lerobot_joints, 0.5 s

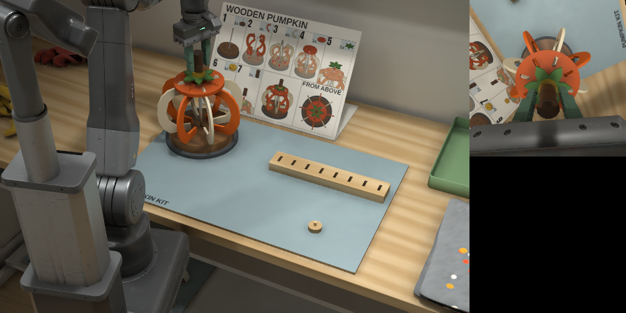R joints 1 25 79 0 76 127, 536 -73 243, 0 0 -100, -79 61 0, 38. Torso joints 413. Camera -962 -487 1137, 77 17 -61, 20 -98 -2
{"j1.pos": 1.0, "j2.pos": 25.5, "j3.pos": 78.6, "j4.pos": 0.2, "j5.pos": 76.1, "j6.pos": 126.9, "grip.pos": 35, "t1.pos": 413.4}

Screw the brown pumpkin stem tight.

{"j1.pos": 0.8, "j2.pos": 25.4, "j3.pos": 78.7, "j4.pos": -0.2, "j5.pos": 76.1, "j6.pos": 58.7, "grip.pos": 35, "t1.pos": 413.4}
